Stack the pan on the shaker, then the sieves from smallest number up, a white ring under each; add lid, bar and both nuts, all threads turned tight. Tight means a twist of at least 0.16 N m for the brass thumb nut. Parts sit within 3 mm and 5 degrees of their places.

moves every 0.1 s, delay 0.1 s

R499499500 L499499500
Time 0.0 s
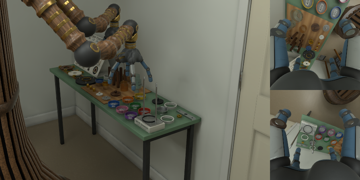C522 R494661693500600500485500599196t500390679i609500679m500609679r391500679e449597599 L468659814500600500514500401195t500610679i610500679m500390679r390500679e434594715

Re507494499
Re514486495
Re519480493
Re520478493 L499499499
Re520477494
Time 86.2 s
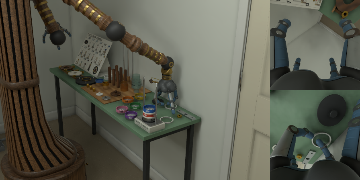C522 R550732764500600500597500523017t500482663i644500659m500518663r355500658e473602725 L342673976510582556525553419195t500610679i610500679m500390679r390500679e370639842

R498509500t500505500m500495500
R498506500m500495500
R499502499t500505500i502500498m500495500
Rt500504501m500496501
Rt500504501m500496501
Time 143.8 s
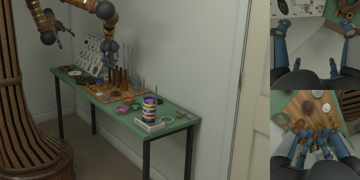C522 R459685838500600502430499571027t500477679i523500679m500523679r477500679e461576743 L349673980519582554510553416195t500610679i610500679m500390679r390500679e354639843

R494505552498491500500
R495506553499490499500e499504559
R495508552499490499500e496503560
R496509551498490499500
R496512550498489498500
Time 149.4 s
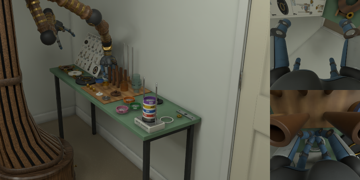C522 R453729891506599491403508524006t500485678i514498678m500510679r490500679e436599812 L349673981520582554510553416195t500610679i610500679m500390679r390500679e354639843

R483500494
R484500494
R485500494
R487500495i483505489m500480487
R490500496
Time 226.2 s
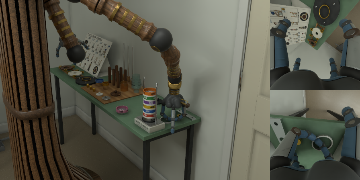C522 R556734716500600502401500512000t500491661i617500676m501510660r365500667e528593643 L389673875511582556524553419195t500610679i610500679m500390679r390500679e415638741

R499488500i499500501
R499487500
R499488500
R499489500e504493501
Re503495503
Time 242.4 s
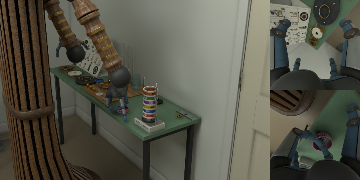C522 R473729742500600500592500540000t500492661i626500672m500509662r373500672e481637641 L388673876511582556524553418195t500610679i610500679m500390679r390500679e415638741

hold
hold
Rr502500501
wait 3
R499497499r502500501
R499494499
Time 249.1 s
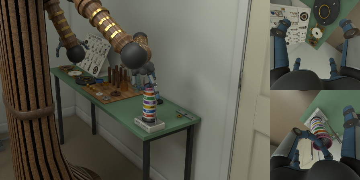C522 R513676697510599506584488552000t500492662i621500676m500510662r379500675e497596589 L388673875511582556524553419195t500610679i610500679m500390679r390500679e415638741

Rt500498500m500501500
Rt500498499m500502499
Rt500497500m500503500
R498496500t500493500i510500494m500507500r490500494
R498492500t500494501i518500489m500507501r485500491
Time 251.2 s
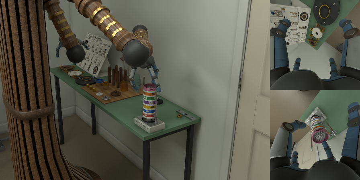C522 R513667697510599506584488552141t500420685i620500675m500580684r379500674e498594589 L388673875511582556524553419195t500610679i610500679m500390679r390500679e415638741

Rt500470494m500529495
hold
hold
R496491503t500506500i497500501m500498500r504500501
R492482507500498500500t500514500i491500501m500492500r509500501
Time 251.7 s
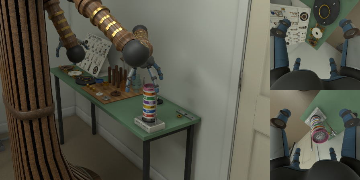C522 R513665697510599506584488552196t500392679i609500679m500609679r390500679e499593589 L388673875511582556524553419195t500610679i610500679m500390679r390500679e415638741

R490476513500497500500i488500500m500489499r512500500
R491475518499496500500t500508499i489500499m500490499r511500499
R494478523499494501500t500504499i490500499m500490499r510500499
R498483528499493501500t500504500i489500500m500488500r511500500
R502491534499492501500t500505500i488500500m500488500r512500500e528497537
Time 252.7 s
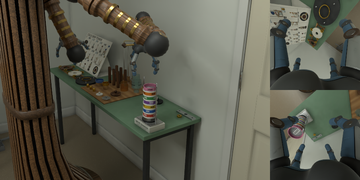C522 R516657730504600504567494574133t500419679i572500679m500572679r428500679e522592623 L389673876510582556524553419195t500610679i610500679m500390679r390500679e415638741

R512522536500491500500t500509500i488500500m500488500r512500500e511501535
R512524534500491500500t500509500i488500500m500488500r512500500
R512525533500491500500t500511500i488500500m500488500r512500500
R513527532500491500500t500512500i488500500m500488500r512500500
R513528531500491500500t500512500i488500500m500488500r512500500
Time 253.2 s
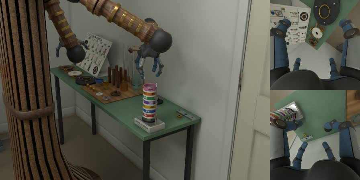C522 R523671749502600503553497585098t500436679i554500679m500553679r446500679e527594643 L388673876510582556524553419195t500610679i610500679m500390679r390500679e415638741

R513528530500491500500t500512500i488500500m500488500r512500500
R513529530500491499500t500512500i488500500m500488500r512500500e501502535
R513530529500492499500t500512500i488500500m500488500r512500500e500501536
R513530528500492499500t500512500i488500500m500488500r512500500
R514531527500492499500t500512500i487500500m500488500r512500500
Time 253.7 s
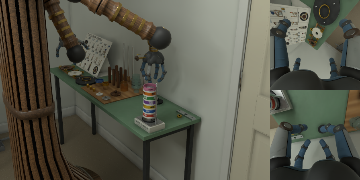C522 R531688766500600501538499592060t500455679i536500679m500535679r465500679e527596663 L388673876511582556524553419195t500610679i610500679m500390679r390500679e415638741

R514532527500492499500t500512500i489500500m500493500r511500500
R513532526500492499500t500512500i494500500m500494500r506500500
R512533524500493499500t500512500i496500500m500496500r504500500
R511533521501494499500t500502499i494500498m500493498r506500498e488506535
R509531515501495499500t500501500i499500500m500498500r501500500e488506529
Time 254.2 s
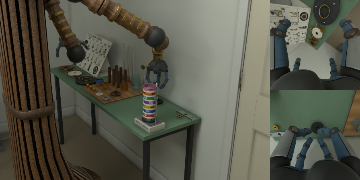C522 R537706780499600500525501597033t500472679i524500679m500525679r476500679e522599684 L388673876511582556524553418195t500610679i610500679m500390679r390500679e415638741

R507528510501496499500t500501500i499500499m500498499r501500499e488507524
R504524505t500507498i493500497m500493497r507500497
R502518501501499499500t500502500i501500500m500501500r499500500
R501509499t500501500i499500500m500499500r501500500
R500502499t500500501i505500502m500504502r495500502
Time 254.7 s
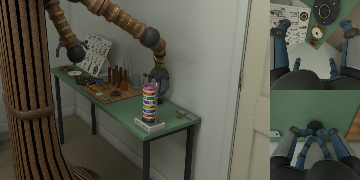C522 R540718784499600500521500598027t500475678i522500678m500522678r478500678e517603692 L388673876511582556524553418195t500610679i610500679m500390679r390500679e415638741

Ri503500501
hold
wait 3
R500499498
hold
hold
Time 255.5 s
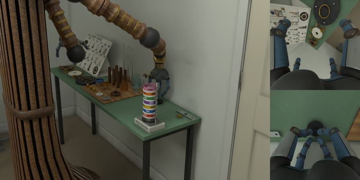C522 R540718783500600500521500598029t500476679i524500679m500524679r475500679e517603691 L388673876511582556524553418195t500610679i610500679m500390679r390500679e415638741

hold
R498505499
R497512498
R497514498
R499512498
R499509499
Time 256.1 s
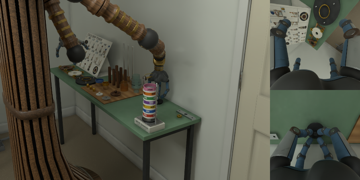C522 R539723783500600500521500598029t500476679i524500679m500524679r475500679e515605693 L388673876511582556524553418195t500610679i610500679m500390679r390500679e415638741

R499507499
R499504499
hold
hold
Rt500502500i497500500m500497500r503500500
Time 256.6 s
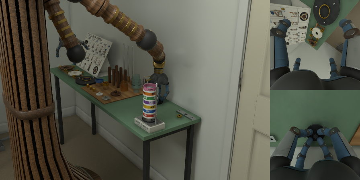C522 R539726783500600500521500598029t500476679i524500679m500524679r475500679e513606694 L388673876511582556524553418195t500610679i610500679m500390679r390500679e415638741

Rt500504500i495500500m500495500r505500500
Rt500505500i495500500m500495500r505500500
Rt500504500i495500500m500494500r506500500
Rt500504500i494500500m500494500r506500500
Rt500504501i494500500m500494500r506500500
Rt500502500i499500499m500499499r506500499
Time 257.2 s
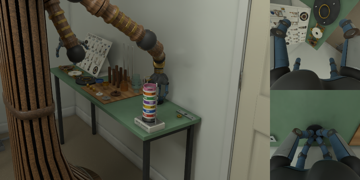C522 R539726783500600500521500598015t500482679i518500680m500517680r483500680e514606694 L388673876511582556524553418195t500610679i610500679m500390679r390500679e415638741

Rt500503498i494500496m500493496r506500496
Rt500508494i486500491m500485491r514500491
Rt500510494i483500491m499483491r515500491
R499498499m499485492
R499494499t500509495i485501492
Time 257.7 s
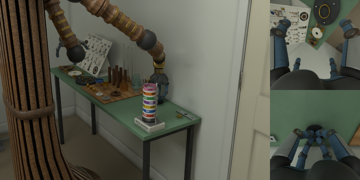C522 R539726783500600500521500598012t500483678i516500679m500515679r485499679e514606694 L388673876511582556524553418195t500610679i610500679m500390679r390500679e415638741

R499491499m500485492
R499488500
R499485500
R500485499e507492499
R500487499i484500491m500484491r515501491
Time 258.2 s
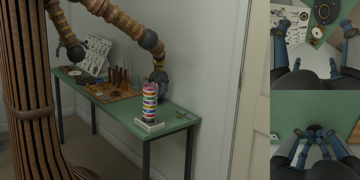C522 R539720783500600500521500598012t500483678i516500679m500515679r485499679e517604691 L388673876511582556524553418195t500610679i610500679m500390679r390500679e415638741

R499491500t500511494i482500490m500482490r517501490
Rt500512493i480501488m500480488r519501488
R499499499t500513493i479501488r520501488
hold
hold
R499487497
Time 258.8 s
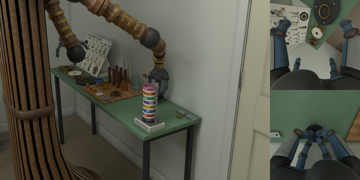C522 R539718783500600500521500598012t500484678i516500679m500515679r485500679e517603690 L388673876511582556524553418195t500610679i610500679m500390679r390500679e415638741

R499475494
R500466486
R500463477e517487471
R500462468e518485464
R499463463
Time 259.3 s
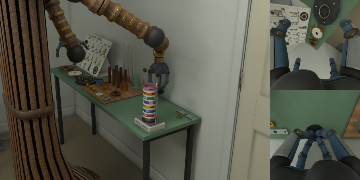C522 R539702776501600501521499598012t500484678i516500679m500515679r485500679e525597674 L388673876511582556524553418195t500610679i610500679m500390679r390500679e415638741

R499464460
R499465459
R498467458e509485458
R498468457
R497468457
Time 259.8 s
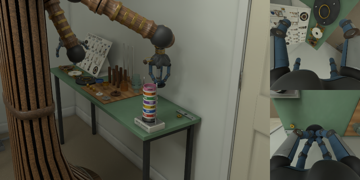C522 R538683753501600501521499598012t500484678i516500679m500515679r485500679e530590648 L388673876511582556524553418195t500610679i610500679m500390679r390500679e415638741

R496469457
R495470456
R494471455e498482458
R492472455
R490474455
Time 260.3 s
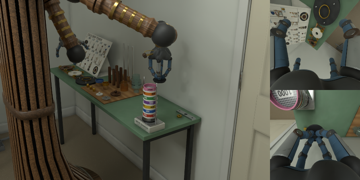C522 R536667729501600501521499598012t500484678i516500679m500515679r485500679e528582623 L388673875511582556524553419195t500610679i610500679m500390679r390500679e415638741

R486476455
R482479457t500513492m501479487r520500488
R478485462e486489465
R477490469e487491471
R478496478e489496480
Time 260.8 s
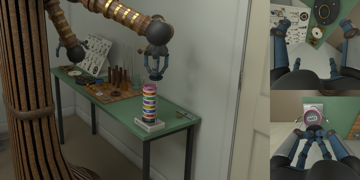C522 R527656707501600501521499598012t500484678i516500679m500515679r485500679e519576601 L388673875511582556524553419195t500610679i610500679m500390679r390500679e415638741

R481501485
R490509493
R498513500
R500509502
R499502501
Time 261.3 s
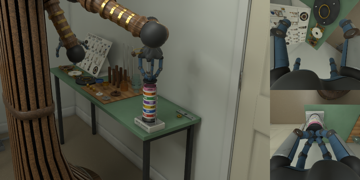C522 R521660702500600501521499598012t500484678i516500679m500515679r485500679e516578598 L388673875511582556524553419195t500610679i610500679m500390679r390500679e415638741

hold
hold
R499499500
hold
hold
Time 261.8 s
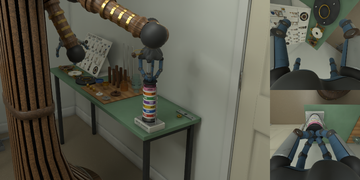C522 R521660701500600500521500598012t500484678i516500679m500515679r485500679e516578598 L388673875511582556524553419195t500610679i610500679m500390679r390500679e415638741

hold
hold
hold
R498499501
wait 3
R498503500501500499500
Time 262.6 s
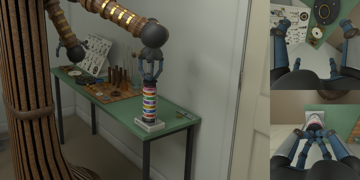C522 R521660702500600500521500598012t500484678i516500679m500515679r485500679e516578598 L388673875511582556524553419195t500610679i610500679m500390679r390500679e415638741

R498507500502500499500
R498508500502500499500
R498508500
R499507500
R499505500
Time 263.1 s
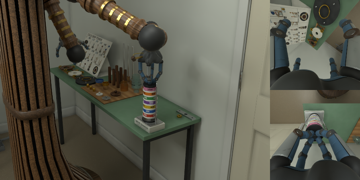C522 R521665702501600503521497598012t500484678i516500679m500515679r485500679e514580597 L388673875511582556524553419195t500610679i610500679m500390679r390500679e415638741

hold
hold
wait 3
R498500501t500507496i489500494m500489494r510500494
Rt500501500i499500500m500499500r501500500
Rt500499500i501500500m500501500r499500500
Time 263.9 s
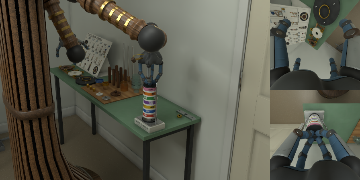C522 R521666702501600503521497598013t500483678i517500679m500516679r484500679e514581597 L388673875511582556524553419195t500610679i610500679m500390679r390500679e415638741

R499500500t500499500i502500500m500501500r499500500
Rt500498499i502500499m500502499r498500499
R499499500t500497499i502500499m500502499r498500499
R498496500t500493500i507500500m500509499r493500500
R498492500t500495501i506500500m500507500
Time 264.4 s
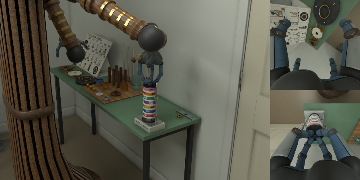C522 R521665702501600503521497598022t500478678i521500678m500520678r480500678e514581597 L388673875511582556524553419195t500610679i610500679m500390679r390500679e415638741

R498490500
R499487500
R499481501
R499476502
R506479507
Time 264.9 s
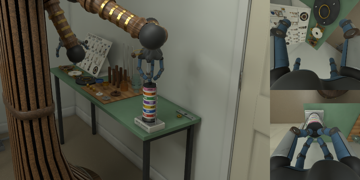C522 R521657702501600503521497598030t500475679i525500679m500525679r476500679e515577596 L388673875511582556524553419195t500610679i610500679m500390679r390500679e415638741

R516484513t500497500i503500500m500503500r497500500e514490514
R526493519t500492500i508500500m500509500r491500500e517492521
R532501523t500487500i513500500m500514500r486500500
R535513524t500484500i516500500m500517500r483500500
R535523523500500499500t500483500i518500500m500518500r482500500
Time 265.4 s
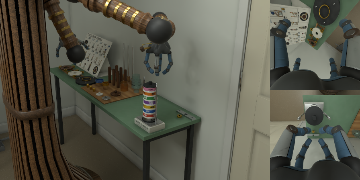C522 R536655712500600502521497598057t500462679i537500678m500538679r463500679e523575607 L389673876510582556524553419195t500610679i610500679m500390679r390500679e415638741

R533531521t500483500i519500500m500518500r482500500
R530536519t500483500i519500500m500518500r482500500e507514528
R529540517500500498500t500486500i515500500m500515500r485500500e505514527
R528542516e503517527
R526542515e501520528
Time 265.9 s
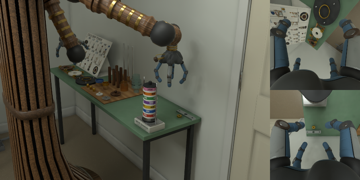C522 R554676722501600502521498598105t500437679i562500678m500562679r438500679e527583623 L388673875511582556524553419195t500610679i610500679m500390679r390500679e415638741

R525543514e500519528
R524544513e500518530
R523545513500500498500
R522546512
R520546511
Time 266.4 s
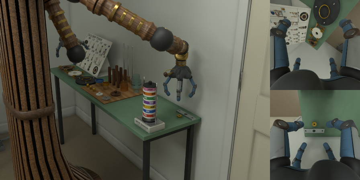C522 R569701729501600501521499598107t500436679i563500678m500563679r437500679e527593640 L388673875510582556524553419195t500610679i610500679m500390679r390500679e415638741

R515543508e494517531
R511538506
R506531503
R501524501
R500513499
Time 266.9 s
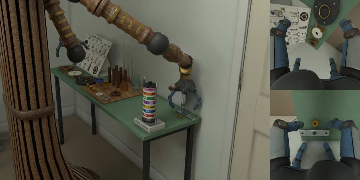C522 R575720733501600501521498598107t500436679i563500678m500563679r437500679e524601653 L388673876511582556524553419195t500610679i610500679m500390679r390500679e415638741

hold
hold
hold
hold
R499506501
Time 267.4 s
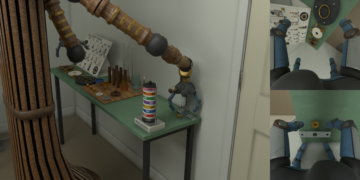C522 R575721732502600502521498598107t500436679i563500678m500563679r437500679e523602653 L388673875511582556524553419195t500610679i610500679m500390679r390500679e415638741

R499512501
R499514500
R500512500
R499510500
R499506500
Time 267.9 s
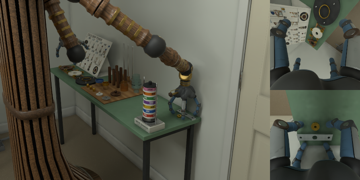C522 R575729733502600502521498598107t500436679i563500678m500563679r437500679e521605658 L388673876511582556524553419195t500610679i610500679m500390679r390500679e415638741

R499502500
hold
hold
Rt500506500i495500500m500495500r505500500
Rt500511500i489500500m500489500r511500500
Rt500512500i488500500m500488500r512500500
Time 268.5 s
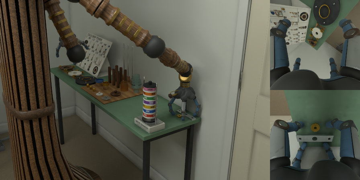C522 R575729733502600502521498598097t500442679i559500679m500559679r441500679e521605658 L388673875511582556524553419195t500610679i610500679m500390679r390500679e415638741

Rt500513500i489500500m500488500r512500500
Rt500505500i490500500m500490500r506500500
Rt500505500i496500500m500495500r505500500
Rt500501500i500501500m500499500r501500500
Rt500508497i492500497m500492497r510500497
